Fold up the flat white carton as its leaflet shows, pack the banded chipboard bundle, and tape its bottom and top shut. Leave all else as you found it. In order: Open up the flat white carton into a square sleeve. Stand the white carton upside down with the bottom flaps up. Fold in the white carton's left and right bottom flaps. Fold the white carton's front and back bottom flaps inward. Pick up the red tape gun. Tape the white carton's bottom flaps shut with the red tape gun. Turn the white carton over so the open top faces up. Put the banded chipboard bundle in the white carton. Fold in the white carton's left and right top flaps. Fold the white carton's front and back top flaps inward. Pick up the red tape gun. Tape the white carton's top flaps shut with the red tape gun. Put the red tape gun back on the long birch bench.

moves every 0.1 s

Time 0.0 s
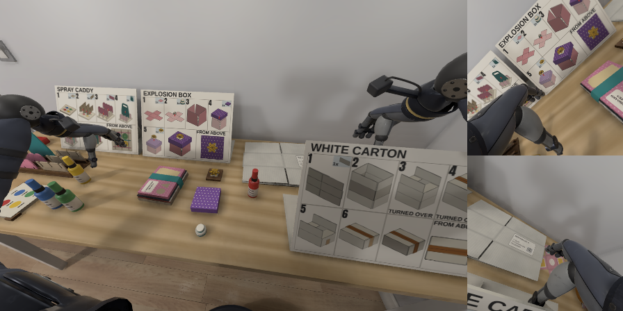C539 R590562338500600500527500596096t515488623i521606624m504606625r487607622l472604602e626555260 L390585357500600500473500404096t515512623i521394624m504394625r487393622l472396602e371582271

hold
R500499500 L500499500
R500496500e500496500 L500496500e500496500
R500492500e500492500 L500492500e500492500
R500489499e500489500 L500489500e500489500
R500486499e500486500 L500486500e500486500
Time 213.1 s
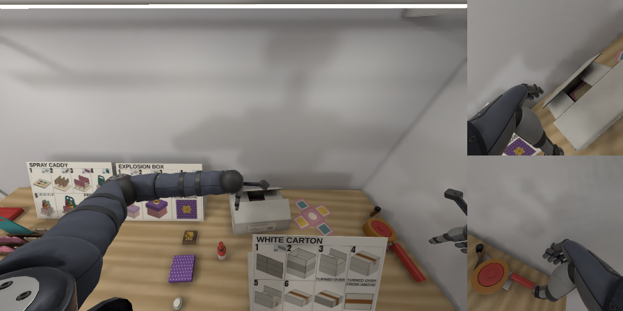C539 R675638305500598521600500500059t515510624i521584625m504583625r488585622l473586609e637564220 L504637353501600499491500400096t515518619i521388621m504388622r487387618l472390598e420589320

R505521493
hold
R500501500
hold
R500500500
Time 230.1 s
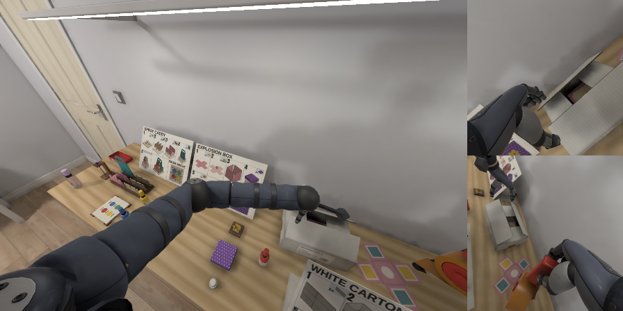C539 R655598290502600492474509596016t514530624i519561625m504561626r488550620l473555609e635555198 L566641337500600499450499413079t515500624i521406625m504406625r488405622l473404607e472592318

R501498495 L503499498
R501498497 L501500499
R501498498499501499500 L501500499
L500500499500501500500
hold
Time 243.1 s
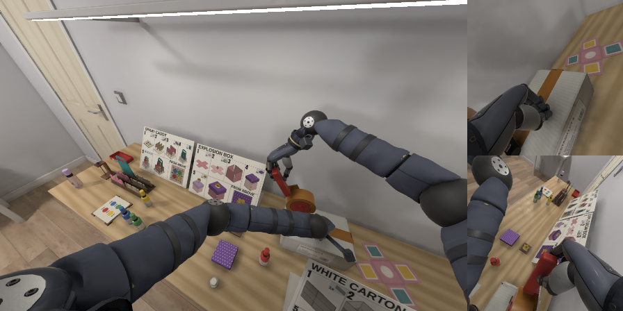C539 R542606349516596475409524535017t513529624i519561625m504562626r489550620l473555609e599560290 L587664322504600501418504443000t513451622i521453624m504452624r488449622l473447609e486600308

hold
hold
hold
Rt506535485i501478491m501485492
L499512505
L499511505
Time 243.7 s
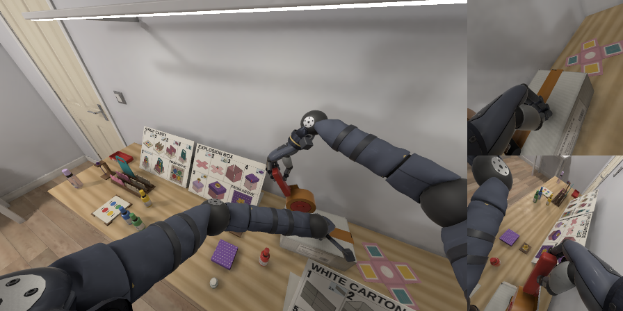C539 R542606349516596475409524535017t514529624i522561625m504562626r489550620l473555609e599560290 L587664322504600501418504443000t513451622i521452624m504452623r488449622l473447609e486600308

Ri497480492 L499510506
hold
hold
hold
R499503504
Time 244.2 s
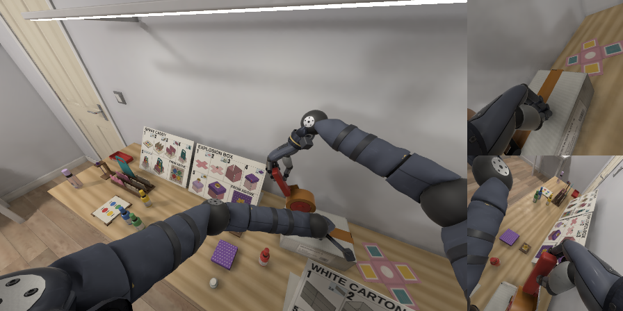C539 R541606349516596475409524535017t514529624i522561625m505561626r489550620l473555609e599559290 L587663322504600501418504443000t513451622i521452624m504452624r488449622l473447609e486600308

R495503507t506535484i498479491m500484492
R491503509500500500500 L498510505
R489503510499500498500
R491501508497500493500
R495500506495500487500t503535485i500478491m501486493
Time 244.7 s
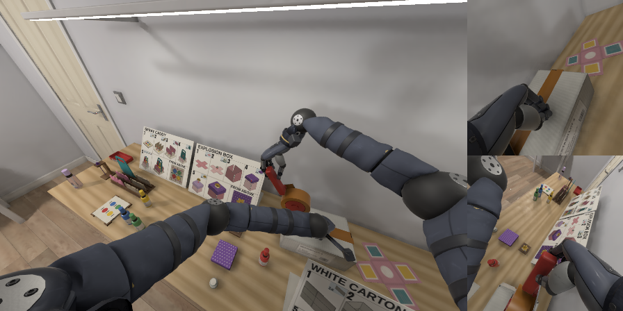C539 R536606352521594473411530534016t517529624i520561625m504560625r489550620l473555609e591558294 L586663321504600501418504443000t513451622i521452624m504452624r488449622l473447609e486600308

R496499505494500484500
R496498504494500484500
R494498505494500485500t504537483i496482492m500487494r499501500
R492499506495500486500t506538483i496484493
R488499507496500489500
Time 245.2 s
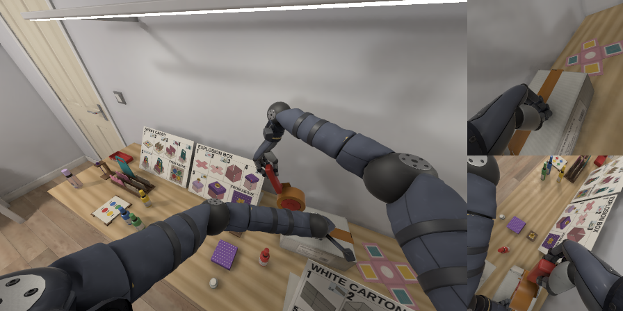C539 R534605353546581463423557529016t514528625i521558624m504559624r488551620l473555609e572553300 L586663321504600501418504443000t513451622i521452624m504452624r488449622l473447609e486600308

R486498508498500493500m501488495
R489498507499500496500
R493500505499499497500
R497500504
R500499502499500498500
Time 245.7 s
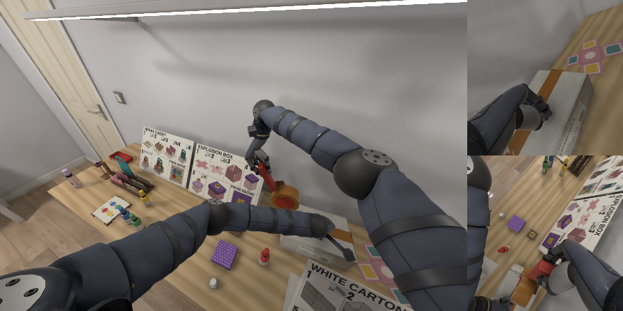C539 R528604355552577462427563528016t515528625i522559625m504560625r488551620l473555609e560553301 L587663321504600501418504443000t513451622i521452624m504452624r488449622l473447609e486600308

hold
hold
R502501502
hold
R504499502
